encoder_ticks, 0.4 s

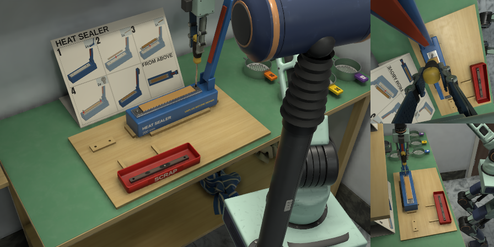R joints 13 41 35 60 -22 84 96, 624 52 1017, 0 0 -100, -98 -18 0, 31. Torso joints 274. Camera -561 508 1806, 70 -25 -66, -32 -95 2
2194,2518,2442,2736,1796,3009,3145,31,274

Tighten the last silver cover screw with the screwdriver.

2189,2520,2431,2736,1802,3004,3190,0,273
